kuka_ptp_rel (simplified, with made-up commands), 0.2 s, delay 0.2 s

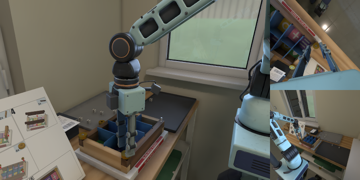R joints -86 35 -59 113 38 54 128, 370 277 898, 0 0 -100, -86 51 0, 39. Torso joints 301. Base. Camera 128 668 1237, 45 -82 -35, -87 -49 2

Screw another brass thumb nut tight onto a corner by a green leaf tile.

PTP_REL {A1 10.87, A2 0.22, A3 5.34, A4 -3.67, A5 -2.14, A6 0.33, A7 -25.01}
